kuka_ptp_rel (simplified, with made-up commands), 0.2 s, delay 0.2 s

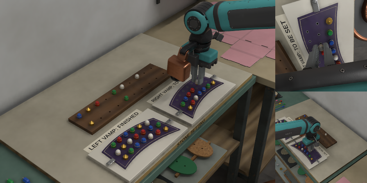R joints -22 -12 121 0 71 -88, 482 167 869, 0 0 -100, -94 -33 0, 13. Camera -405 901 1648, 70 -40 -59, -51 -86 -3

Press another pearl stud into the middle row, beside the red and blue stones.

PTP_REL {A1 0.02, A2 0.12, A3 0.32, A4 0.00, A5 -0.44, A6 -0.02}
GRIP(0.0)
